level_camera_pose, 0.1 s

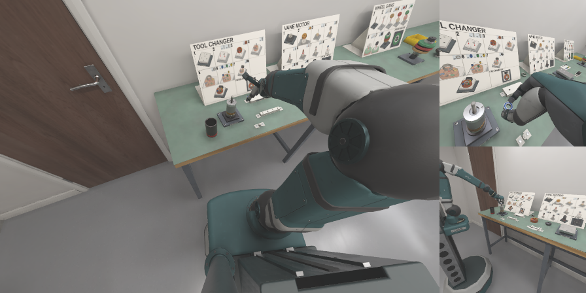R 137 456 544, -39 88 26, 55 0 84, 10, tips 15 28 124, 16 60 125, 7 45 63. Base. Camera 1483, 0 85 52, 100 0 0
R534614386461588526555500584010t500500500i500500500m500500500 B500500500

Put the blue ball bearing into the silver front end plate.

R522610390458588522546500589000t500508499i501492498
